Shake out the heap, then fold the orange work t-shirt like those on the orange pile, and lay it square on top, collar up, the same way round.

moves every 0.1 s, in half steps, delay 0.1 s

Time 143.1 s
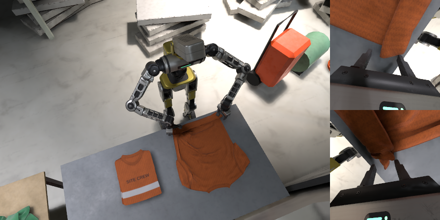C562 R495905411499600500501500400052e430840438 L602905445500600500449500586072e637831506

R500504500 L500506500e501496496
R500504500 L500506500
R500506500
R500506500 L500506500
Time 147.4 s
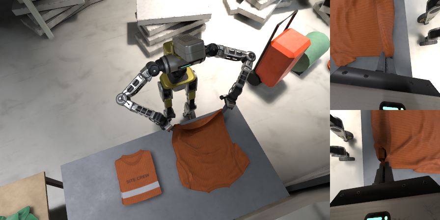C562 R503873403545589496559466426003e415825442 L598873438468589467512539591003e645817522

R503482497470450495500 L496482492475552482500
R504484500469450497500 L496484494475552482500e503488503
R503486499469450497500 L495486496474550484500
R503490499470450495500 L497490497474550484500
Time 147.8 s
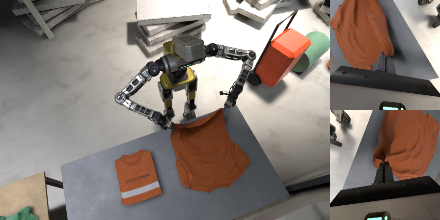C562 R503869403550586494579451463003e413823443 L597869436466586463550550570003e645815523

R503492499472448496500 L499492497475550482500
R501492498470450500500 L498492499477550481500
R500494500467450503500e496488499 L498494499478550479500
R499494502467450503500 L500494500479550477500
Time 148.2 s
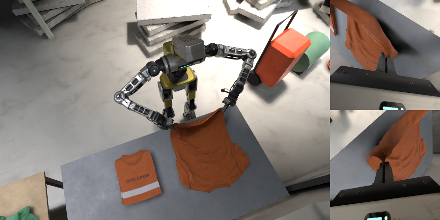C562 R504867402554584494584446507003e412821443 L597867436463584460578551536003e645814524

R500494500469450503500 L502496501479550477500
R500496500469450503500 L500496500479550477500
R500498500469450503500 L500496500477550476500
R500496500469450503500 L500496500477550475500
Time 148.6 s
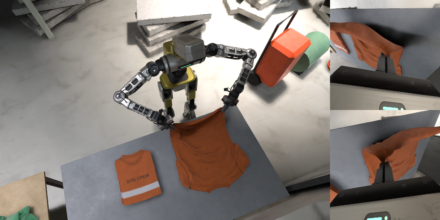C562 R504866403554584494574455550003e412820443 L597866436463584461592539495003e645814524

R500496500468450505500 L500498500479550475500
R500498500466450505500 L500498500479550477500
R500498500469452503500 L500498500479548477500
R500500500476462502500 L500498500484540481500
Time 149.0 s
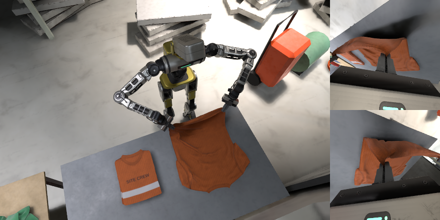C562 R504866403554584494550474582003e412820443 L597866436463584460588518456003e645814524

R500500500482472502500 L500500500488528487500
R500500500491484501500 L502500501494514493500
hold
hold
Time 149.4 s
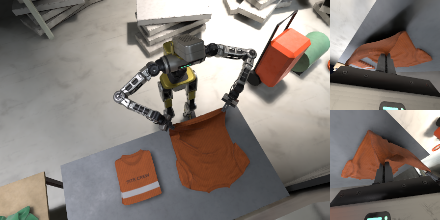C562 R504866403554584495535483592003e412820443 L597866436463584460580507440003e645814524

L500500500
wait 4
R497500501491490501500 L500500500496512494500
R495500502484478503500 L499500502489524490500
R494500504477466504500 L500500504485534484500
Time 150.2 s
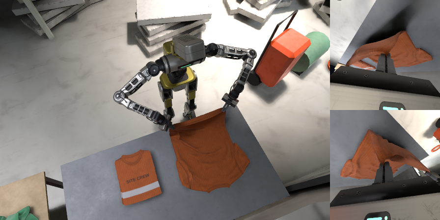C562 R503866403554584494530488595003e412820443 L597866436463584461576503435003e645814524

R492500504473456505500 L502500507482544479500
R492502505470452506500 L502500507481548476500
R492502505470452506500 L500500506481548476500
R492502505470450506500 L500502506481550476500e502492501
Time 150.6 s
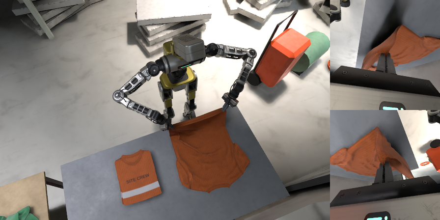C562 R502866404553585494498508600003e411819444 L597866437464585461550483415003e645813525

R492502504470450506500 L500502504481550476500
R492502505468452505500 L500502504480548478500
R490502505468452505500 L502502507480548478500
R490502505470452506500 L501502509479550475500
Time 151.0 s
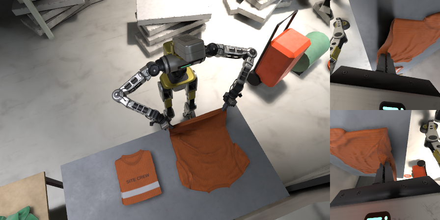C562 R500866405552585493462530587003e409817445 L597866438464585462512464408003e646812525

R492502505470452506500 L502502507479550475500
R492502505470452506500 L502502507481548476500
R492502505470450506500 L502502507481548476500
R492502505470450506500 L502502507483548477500
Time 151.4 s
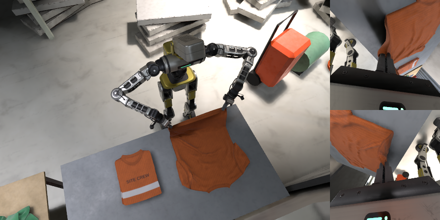C562 R499867406551586493433545559003e408816446 L597866440465586461471451418003e646812527

R492502505470450506500 L502504507483548477500
R491502507471450509500 L501504509483548477500
R489502507471452509500 L501504509483548477500
R490504505470452506500 L501504509484548475500
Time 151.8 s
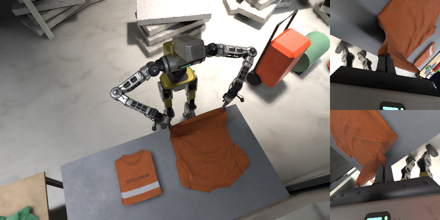C562 R497867408549587493415550519003e407814447 L596867442466586462436450442003e646812527

R490504505470450506500 L501504509484548475500
R490504505471450509500 L501504509483548477500
R491504507471452509500 L501504509483548477500
R493504508472452507500 L501504509483548477500
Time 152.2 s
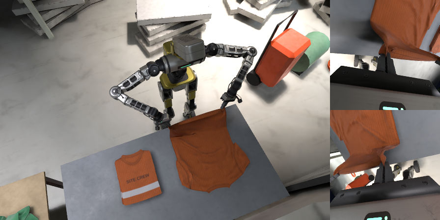C562 R495868409548588492414545475003e406813448 L596868443468587463413458476003e646811528

R493504508472452507500 L499504508485548477500
R493504506476460506500 L500504506488538481500
R494502504484472503500 L499504504490526486500
R497502501491486501500 L499502502494514493500
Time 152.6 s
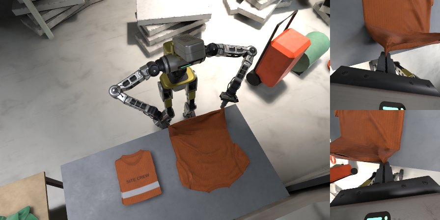C562 R494869411546588491426533442003e405811449 L596869445470588463405471509003e646811528

R500500500
R502500501500498500500
L500500500500500500500
hold
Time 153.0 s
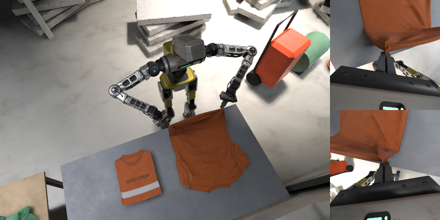C562 R494869411547588491428532438003e405811449 L596869445470588463405473513003e646811529

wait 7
R497504508502502501500 L500504506
R494510515 L497510514502498501500
R489518524504504501500 L494518523506496502500
R486522531505504504500 L494522528506494500500
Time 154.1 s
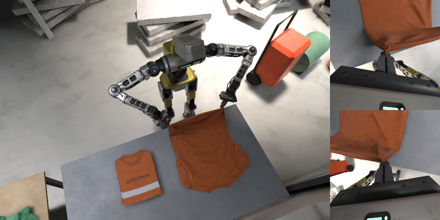C562 R493871413546588492428532439003e404810451 L596871447470588464405472512003e646811530

R487524534505504504500 L495524530506492500500
R487526534505504504500 L495526530506494500500
R488526532506506502500 L493528530506494500500
R488528532508506503500 L493528530508494503500
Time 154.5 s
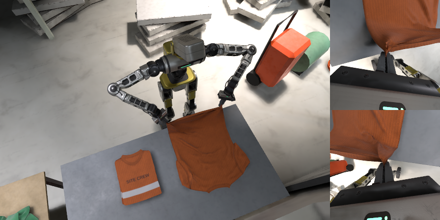C562 R490876420544590493424533443003e402808453 L594876454471590467404471506003e645811533

R489528530507504505500 L493528530508494503500
R489528530505504504500 L495528530506494500500
R489528530505506504500 L493528530506492500500
R489528530505506504500 L494528528506492500500
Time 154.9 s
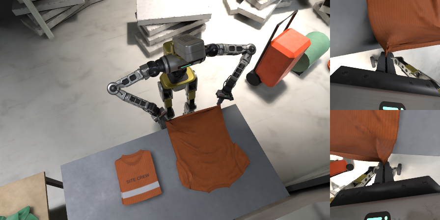C562 R488883427541591496422533448003e402808454 L593883460472591470405470499003e645811535

R491530531506506502500 L496530528508494501500
R491530529506506502500 L496530528506494502500
R490532526505504504500 L495532526506494502500
R492532527505504504500 L495532526506494500500
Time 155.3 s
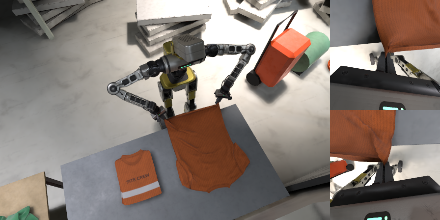C562 R486889434539592498419534452003e402809455 L592889466472592473405469493003e645812537

R492532527505506504500 L495532526506494500500
R492532527506506502500 L497532526506494502500
R493534525506506502500 L497534526506494502500e500502500
R493534525505506504500 L495534524506496500500
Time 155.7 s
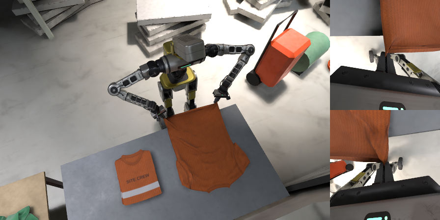C562 R484896439537593500416534457003e402812455 L590897472472593476406468488003e644814537

R495526519505504504500 L496526518504496500500
R497518514504504501500 L496518516504496501500
R497510508 L501510509
L501502503
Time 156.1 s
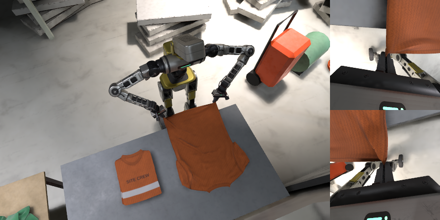C562 R483902443536593502414534461003e402815456 L589902476472593478407468484002e644815537

hold
L500500500
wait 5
R500500500500500500536 L500500500500500500536
hold
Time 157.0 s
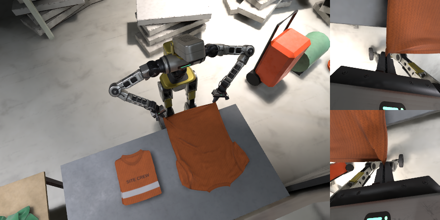C562 R483902443536593502414534461003e402814456 L590902476472593478407468484002e644815537

hold
hold
hold
hold
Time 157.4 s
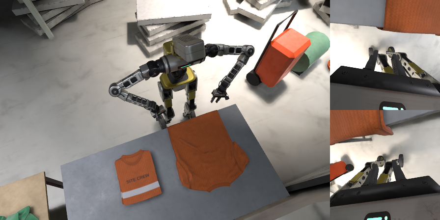C562 R483902443536593502414534461039e402814456 L590902476472593478407468484038e644815537

hold
hold
hold
hold
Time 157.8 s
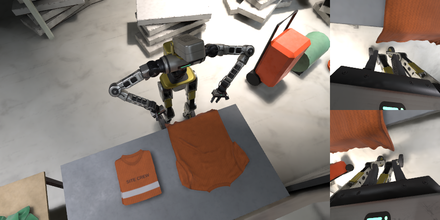C562 R483902443536593502414534461039e402814456 L590902476472593478407468484038e644815537

hold
R498498499499500502522 L502496501500498500522
R487484495501504503500 L513482505504492500500
R476466489500506504500 L525466507506482500500
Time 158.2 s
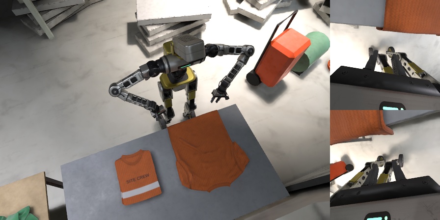C562 R483901443535594502414533461054e402813456 L590901476472594478407468483060e644813538

R469450480500508506500 L533450508508466501500
R469442469497510508500 L538440506509450503500
R479444454493506508500 L539442487509442503500
R491452439489504507500 L538450467507440505500
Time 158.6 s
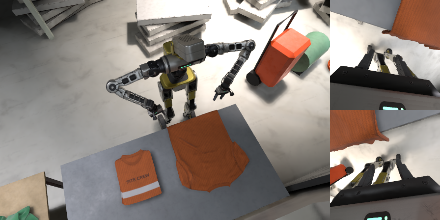C562 R476890438531595498410528467061e400801457 L598890477478595477417469454060e644804545

R502458426487502506500 L540458451505440504500
R507462417487502506500 L542462439503438503500
R513464413489502507500 L540466432503438503500
R513468413488502508500 L538468431505438504500
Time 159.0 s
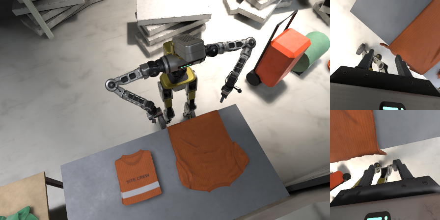C562 R477881421526596489408521466061e401805454 L607880465487595472448469421060e645806541

R515470420487502506500 L535470434505438504500
R514470426485502505500e521530472 L529470438502438507500
R512470434486502503500 L523470443495440513500
R512472438487502501500 L520472446489444519500
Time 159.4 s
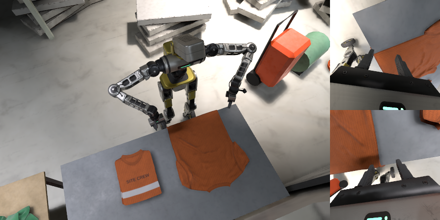C562 R480874404521596479407513465061e406812448 L614874451496595470491470405060e646810532

R511474442487500500500 L518472447488444521500
R512472445487500500500 L517472449488444521500e502500484
R512474445487502500500 L517474449487444523500
R512474445485502499500 L519474449487444523500
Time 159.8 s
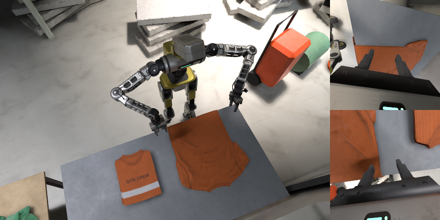C562 R483868391521593471407510465061e410816444 L618868440496591460536464414060e646811529

R511474447485500499500 L518474451487442523500
R511474448487500500500 L518474451488442521500
R512476449487500500500 L518476451488444521500
R512478449487502501500 L520478452485444522500
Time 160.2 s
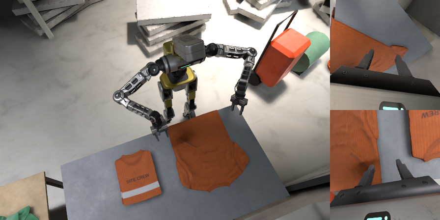C562 R485862380522590462407507465061e414819440 L622862429500587451575467442060e645813523

R511480453487502501500 L519478454485444522500
R510480455485500499500 L517480455488444521500
R512480455485500499500 L516480457488442521500
R512482457487502500500 L516482457487442523500
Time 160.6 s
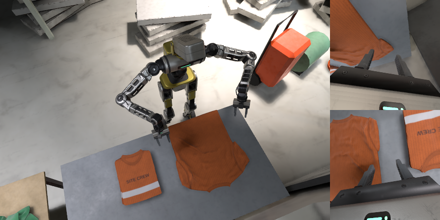C562 R488858369521585452407503464061e418821436 L626857419508582444596478482060e644817517

R513484460487502500500 L517484459487444523500
R510486461487500500500 L514486462488446521500e491510462
R509490471489500500500 L511490470489454517500
R507492481492500499500 L508494477493468512500
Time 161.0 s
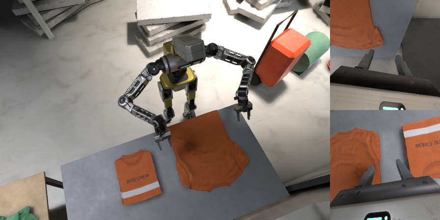C562 R490854360521581445406500465061e422822433 L629854410519579442597495524060e642819509

R503496491 L504496489495484507500
R501498496 L501498496497494501500
hold
hold
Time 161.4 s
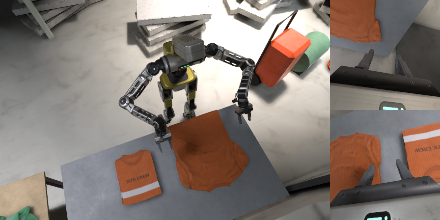C562 R491854358521579443406500465061e422822433 L630853408522579442593500536060e641820507

B501500500
B508500500
B522500500
B537500500
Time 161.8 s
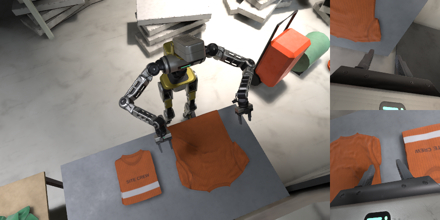C562 R492853355521579442406500465061e424822429 L631853405522578442594500535060e643820503

B549500500
B556500500
B557500499
B553500499
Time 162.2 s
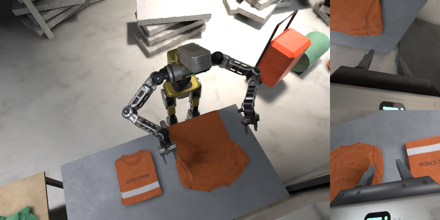C562 R499854336521579443406500465061e430822413 L638853385522579442594500535060e649820487

B544500500
B532500500
B517500500
hold
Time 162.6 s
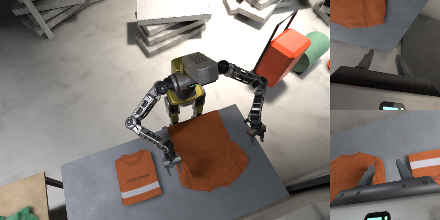C562 R506854318521579443406500465061e437822393 L645854367522579443594500535060e656820467

hold
hold
hold
hold
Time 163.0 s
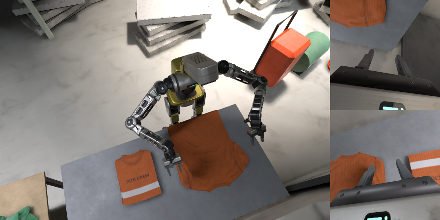C562 R505854319521579443406500465061e437822394 L644853368522579442594500535060e656820468

hold
hold
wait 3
R500504500 L500504500
R500516500e500516500 L500516500e500516500
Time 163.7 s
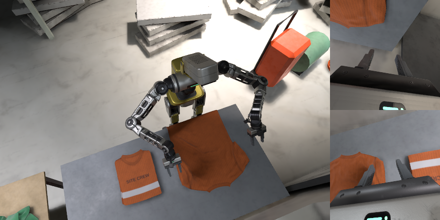C562 R505854319521579443406500465061e437823394 L644853368522579442594500535060e656820467

R500532500e500532500 L500532500e500532500
R500544500e500542500 L500544500e500542500
R500550500e499544502 L500550500e499546502
R500546500e500542500 L500548500e500544500
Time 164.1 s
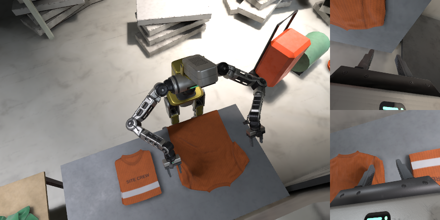C562 R505862319521579443406500465061e437831394 L644861368522579442594500535060e656829468

R500546500e500544500 L500544500e500542500
R500542500e500544500 L500540500e500542500
R500540500e500542500 L500540500e500542500
R500540500e500542500 L500542500e500542500
